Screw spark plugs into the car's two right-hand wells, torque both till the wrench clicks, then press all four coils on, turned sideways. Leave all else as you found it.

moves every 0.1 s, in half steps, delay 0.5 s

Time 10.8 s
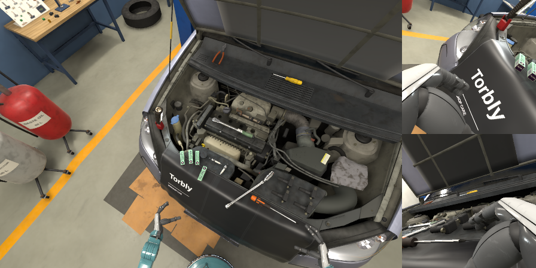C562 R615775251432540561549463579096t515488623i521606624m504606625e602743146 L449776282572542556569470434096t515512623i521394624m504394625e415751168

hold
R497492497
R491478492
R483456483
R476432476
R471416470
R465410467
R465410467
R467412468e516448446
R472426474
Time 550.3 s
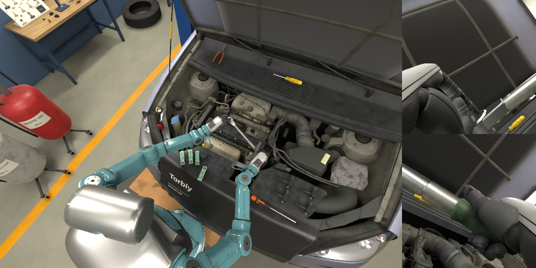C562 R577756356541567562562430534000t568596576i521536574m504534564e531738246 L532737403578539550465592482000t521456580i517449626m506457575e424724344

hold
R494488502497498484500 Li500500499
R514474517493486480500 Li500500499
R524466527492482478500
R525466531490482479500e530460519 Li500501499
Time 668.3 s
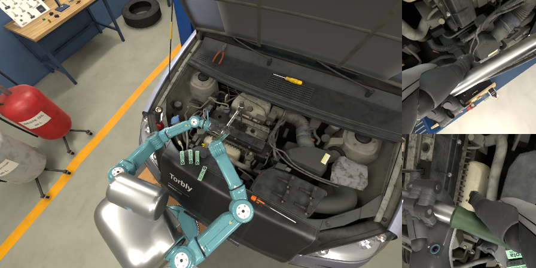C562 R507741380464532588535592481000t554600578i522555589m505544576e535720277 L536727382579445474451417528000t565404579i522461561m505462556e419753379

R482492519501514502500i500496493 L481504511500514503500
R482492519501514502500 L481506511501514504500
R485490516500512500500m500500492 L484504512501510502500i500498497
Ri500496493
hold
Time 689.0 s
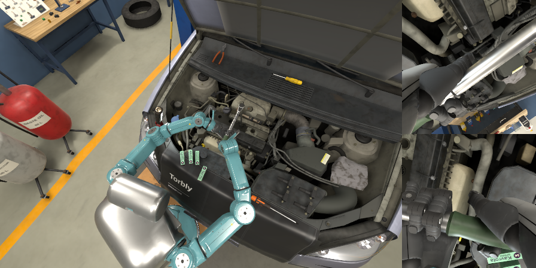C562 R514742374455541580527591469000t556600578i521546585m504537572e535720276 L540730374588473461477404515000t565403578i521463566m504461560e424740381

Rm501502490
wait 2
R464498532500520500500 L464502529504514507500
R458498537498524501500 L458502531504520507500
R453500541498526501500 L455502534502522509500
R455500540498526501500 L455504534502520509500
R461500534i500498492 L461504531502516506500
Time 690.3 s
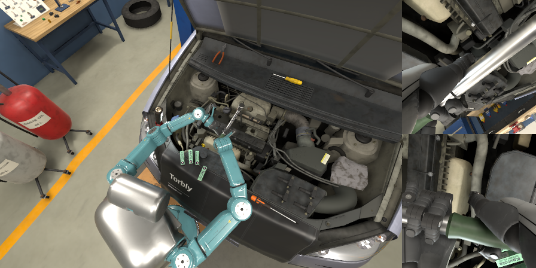C562 R510742378462540584521592466000t554600578i521546585m503536571e532719280 L535730375581474448482404519000t565403578i522464567m504461562e425739380

R458498540497524503500 L458504534504520507500
R455498542497528503500i501498492 L454504535504522507500
R456500541498526501500 L455506534504520507500
R462500536500522500500 L461506531
Ri500498492 L467504529502512506500
hold
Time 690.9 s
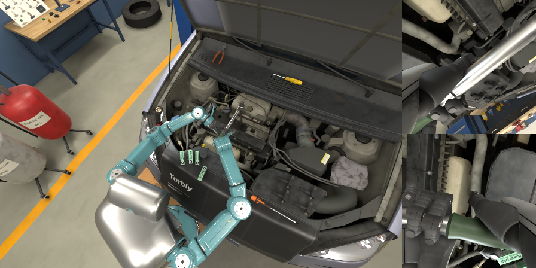C562 R509742379464540584519592465000t554600578i521545585m503536571e532719281 L534730375580475445483403519000t565403578i522464567m504461562e425738380

hold
hold
R464500534498522501500m502503490 L461506531504514507500
R457500543498528501500 L454506535504518507500
R451500548498530501500 L449506539504520507500
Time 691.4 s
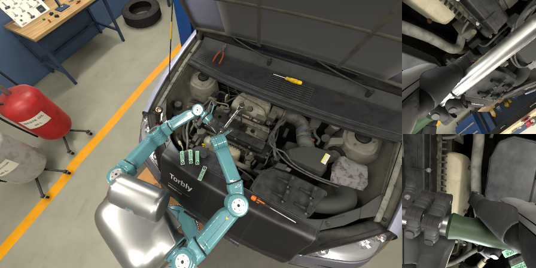C562 R507742381468540586516592464000t554600578i522545585m503536571e529718284 L532730376577476440485403520000t565403578i522464567m504461562e427736380

R454500548500530500500 L449506539504522507500
R454500548500530500500 L451506541504522507500
R454502548498530501500i500498492e454480535 L451506541504520507500
R453502549500530503500e452474534 L450508543504520507500
R454502548500530503500e450476533 L448508540504520507500
R456502538498526501500 L448508532e536442471
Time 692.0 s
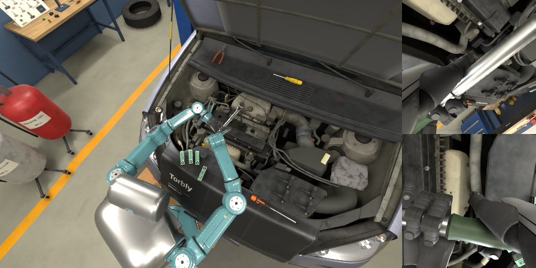C562 R504742384472540588513592462000t554600578i521545585m503536571e526717286 L530730378573477436487403520000t565403578i522464567m504461562e428734379

Le505478496
Ri500498492 L450510522504510505500
hold
hold
hold
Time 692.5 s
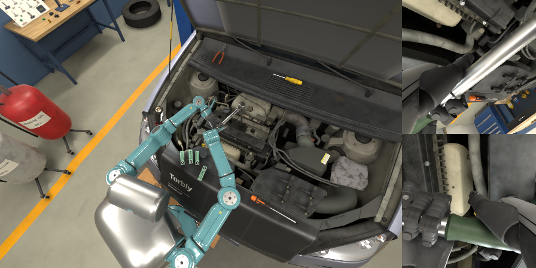C562 R502741390481538590507592462000t554600578i521544584m504535571e521714291 L526729381566478429491403522000t564403578i522464567m504461562e437723373

R466502519499516496500 L460512521505502506500
R471504515500512494500 L462512514505496503500
R471506512500508494500 L460512511506494500500
R479500513501508492500 L465508512504494502500
R485498513501506492500 L471508512503490503500
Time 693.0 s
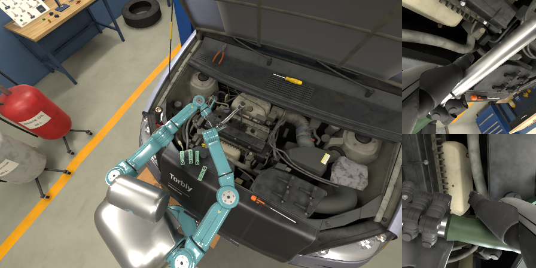C562 R501741390481539590506592462000t554600578i521544583m504535571e520714291 L526729382566478428491403522000t564403578i522464567m504461562e439721371

R488500513501500492500 L476508513503484503500
R498500507502492493500m501503490 L488506511504472502500
R509498498503484492500t502500500 L499506508504458499500
R515498492502480490500t504499501i500498493m501504490 L504506507503452497500
R519498489502478490500t507497501m501504490 L508504506503450497500
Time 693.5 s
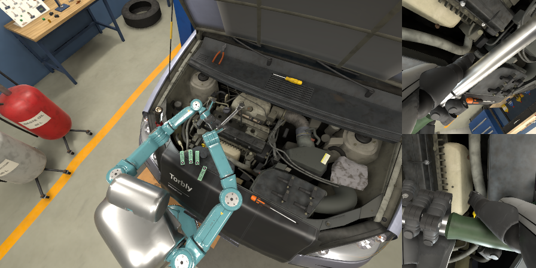C562 R501742387478538590511593464000t554600578i521544583m504535570e523715288 L526730379570477433487403520000t565403578i522464566m505461561e429736378

R527498485503474492500t508496502 L515504502502450499500
R537498478502472493500i501498493m501504490 L523504499502452499500e494512500
R549496471499468493500 L530504495502456499500
R559496464496466493500 L536502492500460500500
R569494461496464495500 L540502489499462498500
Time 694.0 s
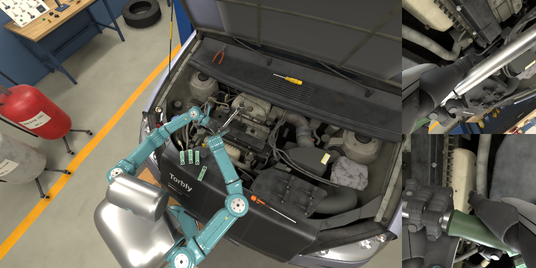C562 R504742382466536587521593470000t557599578i521544581m504534569e530717282 L531730378585476453480403513000t565404579i522464566m505463558e422745380

R573494462496462495500 L543502492499460498500
R576494468496462495500 L543502494497460500500
R577494473496462495500 L543502497497462500500
R580494476496462495500 L544502499497462500500e552482460
R571494481497464497500 L537502500498464501500e545474466
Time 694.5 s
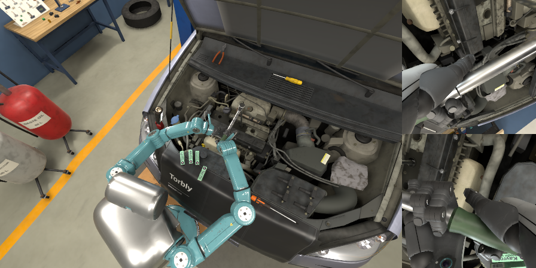C562 R513743375449536578532592478000t564597579i522544581m504534569e537720274 L542730377595473485474404504000t565404580i522464566m506464555e424747378

R543494489 L516504500
R519496497
R507494499499494498500 L486504499500494503500
hold
R508496501
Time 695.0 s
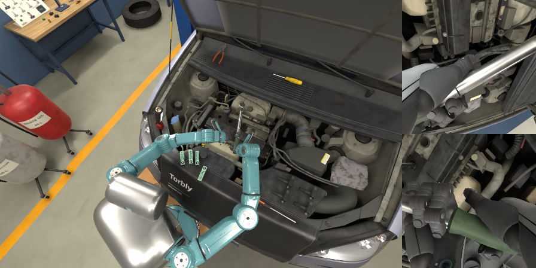C562 R530742366430539559539591487000t564596579i522544581m504534569e538720271 L556729376594470514471404497000t565404580i522464566m506463555e438744369

hold
hold
R513502494504496502500 L506510498502496506500e509486495
R518508490507498502500 L520514496507494508500e518472487
R513506491505498503500 L516512497
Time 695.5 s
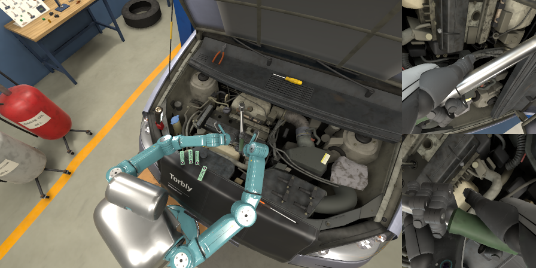C562 R535742364425539554540591490000t564596579i522544581m504534569e537719273 L560729376593469522470405495000t565404580i522464566m506463555e441742366

L507506502
R499498498
hold
hold
hold
R499496498
